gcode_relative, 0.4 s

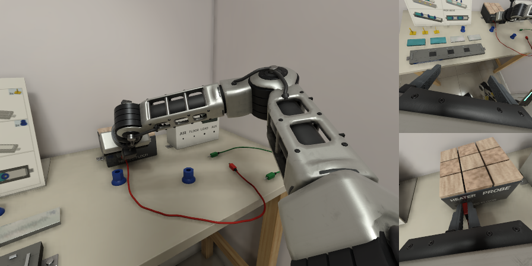R 594 -332 51, 72 -24 -65, -32 -95 0, 12. L 273 192 226, 56 -47 -68, -66 -75 -3, 110. Base. Head -52 20. Camera 96 -73 296, 58 -74 -34, -78 -62 0

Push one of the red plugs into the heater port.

T1 G91 G1 X3.4 Y-0.7 Z0.1 A0.0 B0.0 C0.0 S0.0
